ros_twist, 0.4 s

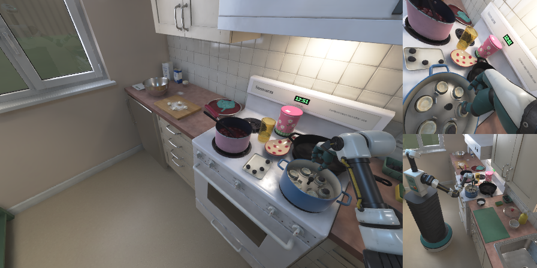R 529 -467 1064, -4 -1 -100, 100 -2 -4, 18, tips 15 24 125, 16 70 126, 6 44 74, -10 40 66, -21 39 59. Base. Head 2 38. Camera 77 -4 1565, 79 3 -62, 3 -100 0

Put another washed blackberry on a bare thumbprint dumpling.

twist: {linear: {x: 0.102, y: 0.219, z: -0.001}, angular: {x: -0.04, y: 0.18, z: 0.79}}
gripper: {position: 0.019}
thumb: {thumb_x: 0.000, thumb_y: 0.000, thumb_z: 0.000}
index: {index_x: 0.000, index_y: 0.000, index_z: 0.000}
middle: {middle_x: 0.000, middle_y: 0.000, middle_z: 0.000}
ring: {ring_x: 0.000, ring_y: 0.000, ring_z: 0.000}
little: {little_x: 0.000, little_y: 0.000, little_z: 0.000}
cmd_vel: {linear: {x: 0.000, y: 0.000}, angular: {z: 0.000}}
head: {pan: 0.00, tilt: 0.00}
